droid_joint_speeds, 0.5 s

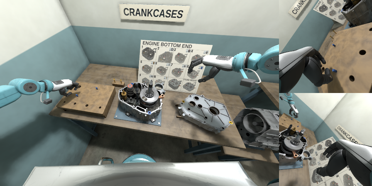R joints 37 75 -21 122 86 -50 -2, 473 -277 301, 22 19 -96, 74 60 29, 48, tips 15 15 125, 21 78 125, 4 78 126. L joints 56 75 -68 92 87 -29 -24, 526 418 126, 18 7 -98, -83 54 -12, 9, tips 18 -30 106, 18 -65 108, 6 -43 74. Torso joints 313. Base. Camera 141 -2 601, 61 -1 -79, -2 -100 0

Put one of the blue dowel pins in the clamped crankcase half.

[0.00, 0.00, 0.00, 0.00, 0.00, 0.00, 0.00, 0.50, 0.000, 0.000, 0.000, 0.000, 0.000, 0.000, 0.000, 0.000, 0.000, 0.02, -0.07, 0.02, -0.13, 0.16, -0.13, -0.13, 0.90, 0.000, 0.000, 0.000, 0.000, 0.000, 0.000, 0.000, 0.000, 0.000, 0.000, 0.000, 0.000, 0.000]
